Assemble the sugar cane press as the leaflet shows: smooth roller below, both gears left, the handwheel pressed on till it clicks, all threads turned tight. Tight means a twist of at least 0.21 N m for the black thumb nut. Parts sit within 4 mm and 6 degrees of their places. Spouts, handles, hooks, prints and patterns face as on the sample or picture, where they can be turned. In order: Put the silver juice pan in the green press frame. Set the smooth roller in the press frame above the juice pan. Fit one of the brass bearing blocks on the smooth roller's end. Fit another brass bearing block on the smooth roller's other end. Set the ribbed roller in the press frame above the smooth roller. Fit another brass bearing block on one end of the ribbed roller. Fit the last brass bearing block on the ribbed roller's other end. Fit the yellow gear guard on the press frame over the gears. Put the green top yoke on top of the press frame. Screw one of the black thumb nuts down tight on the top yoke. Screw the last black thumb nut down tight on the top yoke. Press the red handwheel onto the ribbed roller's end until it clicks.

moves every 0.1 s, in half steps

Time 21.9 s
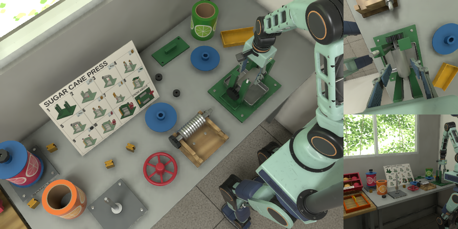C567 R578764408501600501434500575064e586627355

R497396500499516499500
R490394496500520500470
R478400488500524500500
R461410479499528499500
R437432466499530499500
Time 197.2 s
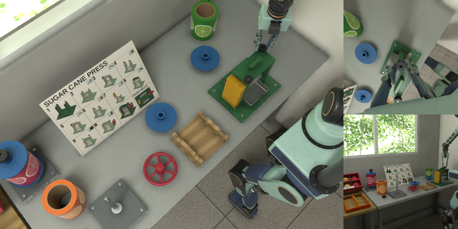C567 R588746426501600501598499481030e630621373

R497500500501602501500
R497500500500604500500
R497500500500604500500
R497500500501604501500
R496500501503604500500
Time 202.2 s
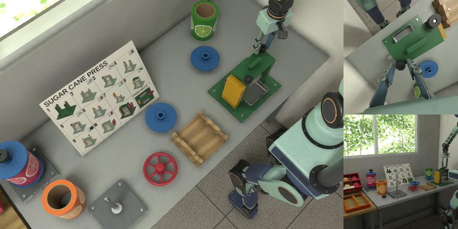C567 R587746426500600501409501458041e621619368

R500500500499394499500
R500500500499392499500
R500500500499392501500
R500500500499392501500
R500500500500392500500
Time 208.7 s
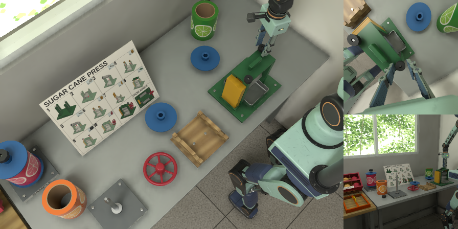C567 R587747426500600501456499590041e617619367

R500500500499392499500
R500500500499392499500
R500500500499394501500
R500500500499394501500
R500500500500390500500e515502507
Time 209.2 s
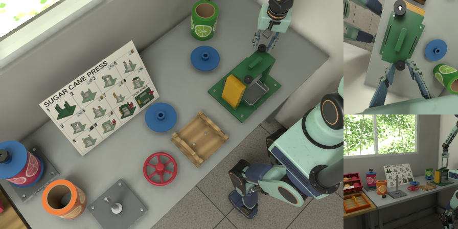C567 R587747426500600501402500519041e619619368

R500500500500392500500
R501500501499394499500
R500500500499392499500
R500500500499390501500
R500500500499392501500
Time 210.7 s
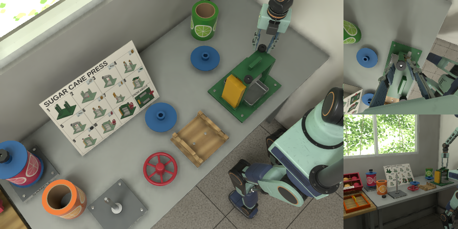C567 R587747426501600500599499486041e630621374

R499500499500422500500
R500500500500464500500
hold
R500500500500500500483
R500500500
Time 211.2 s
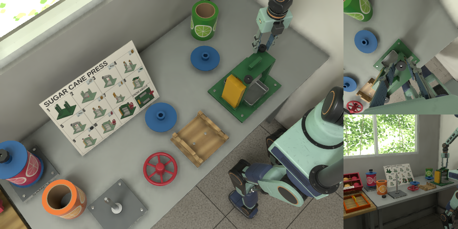C567 R587747426501600501597499522041e632622375

hold
hold
hold
hold
R497500500500500500494
R497500500500528500500
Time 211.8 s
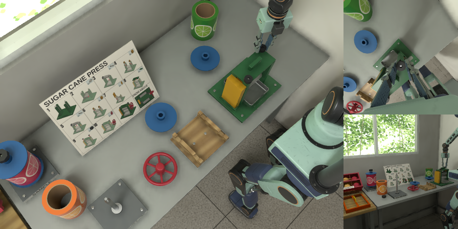C567 R587747426501600501598499522029e632622375

R497500500501574501500
R497500500501600501500
R497500500500608500500
R497500500500610500500
R497502500501610501500
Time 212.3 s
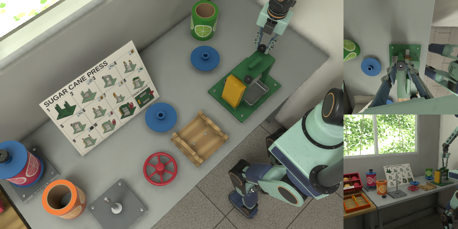C567 R588747426501600500580500440029e627620372

R497502500501608499500
R497502500501610499500
R496502501501612501500
R496502501501610501500
R496502501501608499500
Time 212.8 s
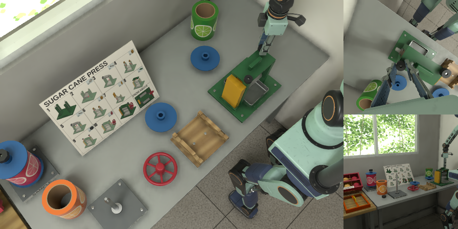C567 R588747426501600500490500401029e623620370

R496502501501610499500
R496502501503612500500
R497502503503608500500e496498496
R497502503503610500500
R497502503503610500500
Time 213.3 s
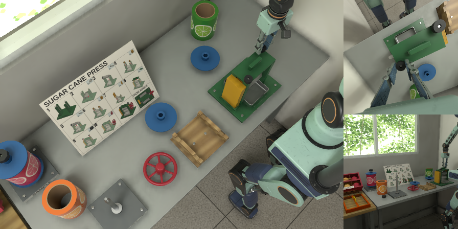C567 R588747425500600499414500448029e621620369

R497502503504608499500
R499502504503610497500
R499502504503610497500
R499502504503610497500
R500502503503610497500
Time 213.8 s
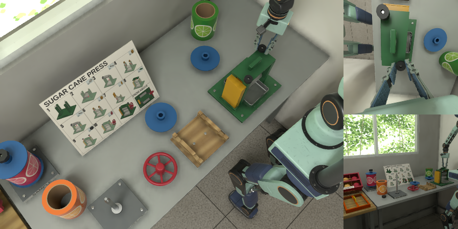C567 R587747425500600500417500555029e618619367

R500502503501610499500
R500502503501612499500
R500502503501610499500
R500502503501610499500
R501502501501608499500
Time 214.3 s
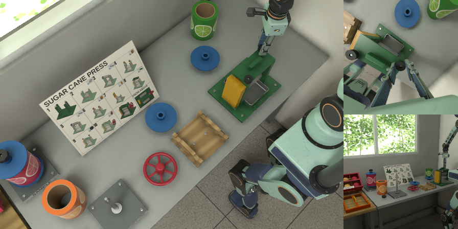C567 R587747426500600501505499600029e615619366

R501502501501608499500e496500501
R501502501501610499500
R501502501501578499500
R500502500501534499500
hold
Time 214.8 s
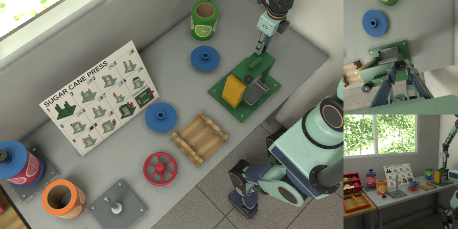C567 R587747426500600500573500568029e614619366

hold
R500502500501500499511
hold
hold
hold
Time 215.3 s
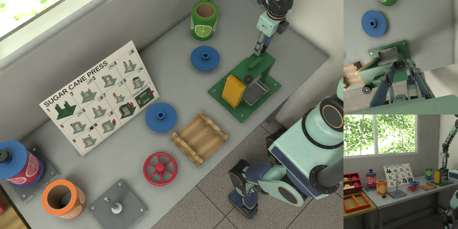C567 R587747426500600501574499567040e614619366

R500500500500488500500
R500500500500448500500
R500500500499412499500
R500500500497396500500
R500500500499392501500
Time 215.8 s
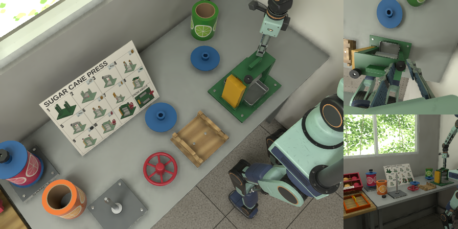C567 R587747426501600500526499597040e615619366

R501500501500392500500
R500500500500392500500
R500500500499394501500
R501500499497392500500
R500500500499392499500
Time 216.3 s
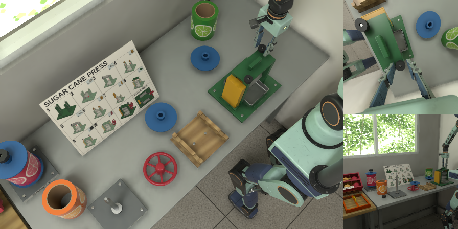C567 R587747426500600500430500572040e617619367

R499500501500392500500
R500500500499392501500
R501500499499392501500
R500500500500392500500e515502504
R500500500500392500500
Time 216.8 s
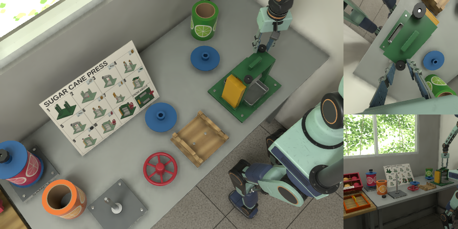C567 R587747426500600501401500488040e620619368

R500500500500392500500
R500500500500392500500
R500500500499392499500
R500500500499390499500
R499500501499392501500
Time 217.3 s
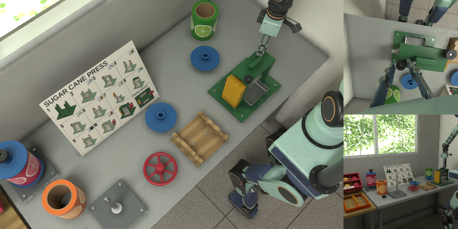C567 R587747426501600501459501409040e623620370

R500500500499392501500
R500500500500392500500
R499500499500392500500
R500500500500394500500e520502512
R500500500500392500500
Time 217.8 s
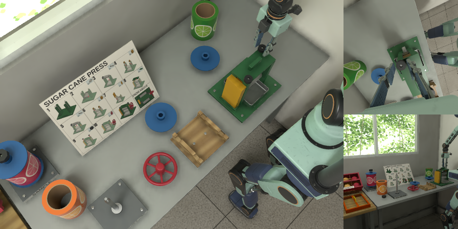C567 R587747426501600501565500424040e627620372

R500500500500390500500
R500500500500392500500
R500500500500394500500
R500500500499402501500
R500500500500442500500
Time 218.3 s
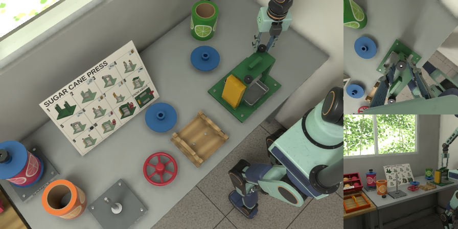C567 R587747426500600501599500514040e632621375

hold
hold
R500500500500502500484
hold
hold
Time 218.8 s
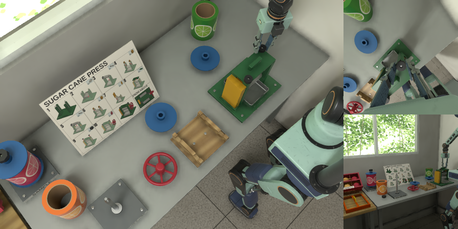C567 R588747426501600501598499522031e632621375

hold
hold
R497498500500500500493
R497498500500510500500
R497500500500550500500
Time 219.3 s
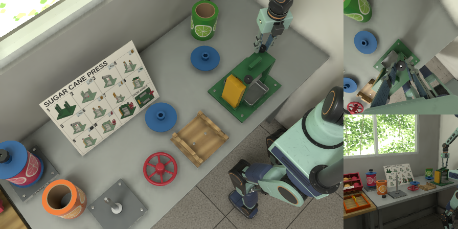C567 R588747426501600501598499519030e632621375

R497500500500588500500
R497500500500606500504
R497500500500608500500
R497500500500610500500
R497500500500610500500
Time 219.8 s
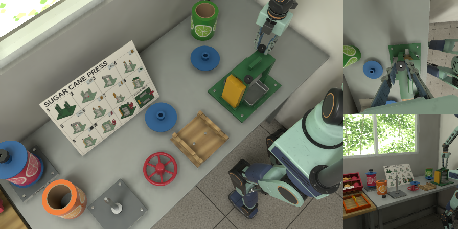C567 R588747426501600501574500432030e627620372

R497500500500610500500
R496500501500610500500
R496500501501612499500
R496500501501610499500
R496500501503610500500e493500496
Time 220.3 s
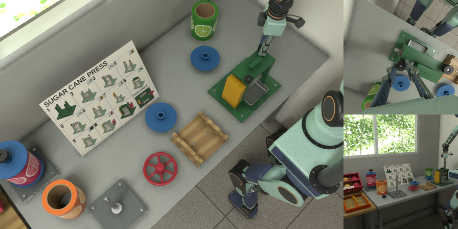C567 R588747426501600500480500402030e623620370

R496500501503610500500
R497500503503610500500
R497500503503610500500
R497500503503608500500
R497500503503610497500
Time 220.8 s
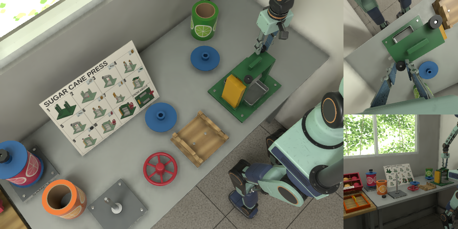C567 R588747425500600500410500457030e620619369

R497500503503610497500
R499500504503610497500
R499500504503608497500
R499502504503610497500
R500502503500610497500
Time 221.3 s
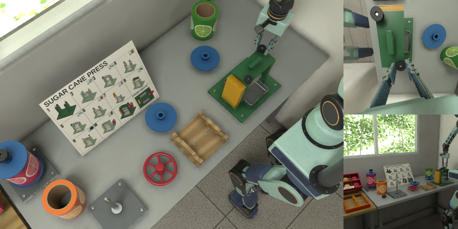C567 R587747425500600501423499564030e618619367

R500502503500610497500
R500502503500610497500
R500502503500610497500
R501502501500610497500e496502501
R501502501501610499500
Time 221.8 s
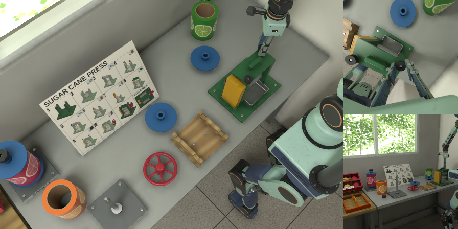C567 R587747426500600501515499599030e615619366

R501502501500608500500
R500500500500472500500
hold
hold
hold
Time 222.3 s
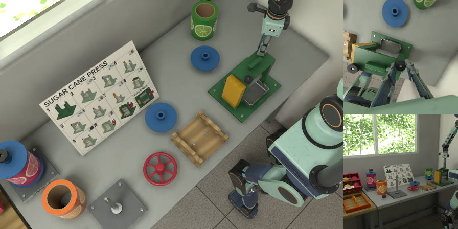C567 R587747426500600500523499597030e615619366

hold
R500500500500526500500
R500500500500552500500
R500500500500566500500
R500500500501564499500
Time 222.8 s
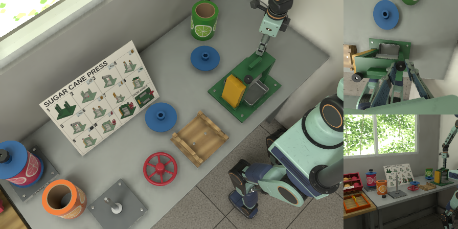C567 R587747426500600500550500586031e614619366

R501500499501542499500
R503500497500518500500
hold
hold
R501500499500502500510
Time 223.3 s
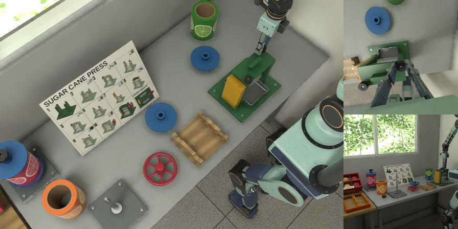C567 R587747426500600501565499576029e614619366

hold
R501500499
hold
R500482500499498501500
R497452500499494504500
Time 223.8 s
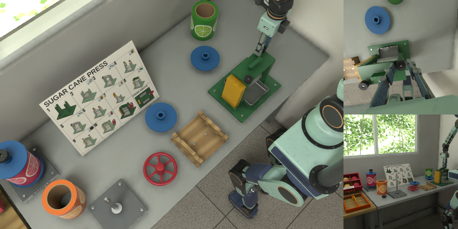C567 R587746426500600500565500576039e615619365

R482446493498488510500
R458466480496478515500
R437490469495472518510
R426506463494472520500
R419514459494472523500
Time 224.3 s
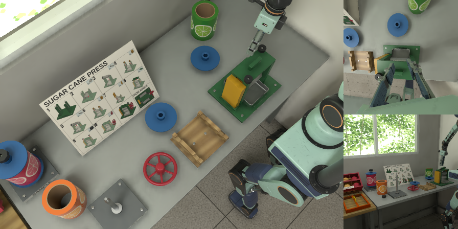C567 R574739419486599496548511587046e617618360

R420516461494472523500
R421514459494470523500
R420512461495470521500
R419514459495472521500
R420514458494472523500
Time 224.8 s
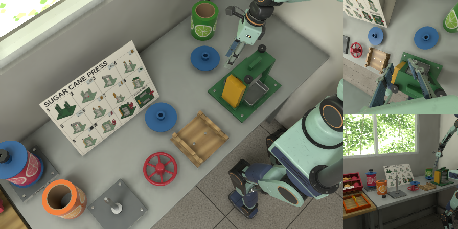C567 R552743408470594485519521596049e613620366

R421514459494472523500
R423514458494472523500e484518544
R426516455494472523500
R430520454494472523500
R436522451494472523500
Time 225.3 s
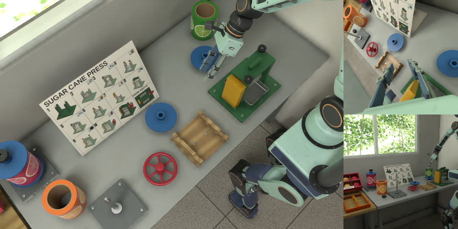C567 R531747396458586470487527595049e607625377

R439522448494472523500
R441524445495472524500
R447528443494472523500
R451530438494472523500
R453532437495472521500
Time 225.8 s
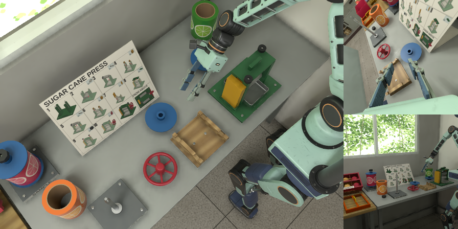C567 R516754380452574453456526586049e600635391

R459534434495472521500
R461538432494472523500
R464538432494472523500e474570556
R469538427495472521500e471574550
R470540426495472521500e465576542
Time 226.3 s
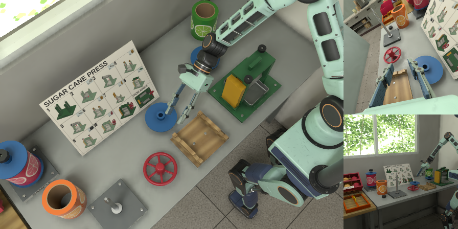C567 R505765361454562437430518569049e591652405

R471540425495472521500
R470542426495472521500
R471542427495472521500
R473538429494474520500
R476536435494476520500
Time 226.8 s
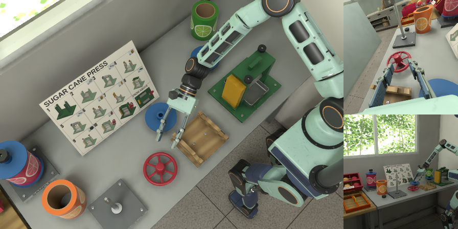C567 R498775343462552424413507548049e578674410

R482528453497482514500
R493512479
R499502496
hold
R500500503500500500500
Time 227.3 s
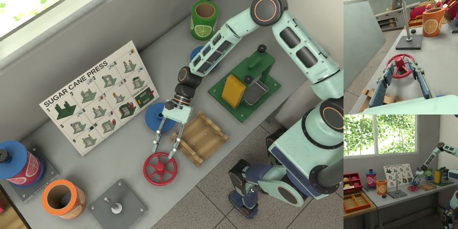C567 R494780335466547419408500539049e573681410

hold
hold
R498512475500498500500
R494522450
R490526443500498500500
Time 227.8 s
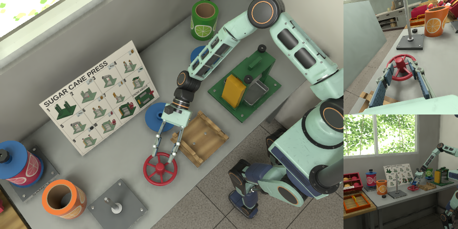C567 R494782329467547418407500537049e571684409

R488522456
R492514474
R497506489
R500502497
hold
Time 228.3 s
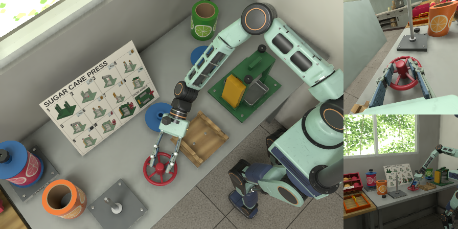C567 R492785323467547418407500537049e567688407

R500500500500500500472
hold
hold
hold
hold
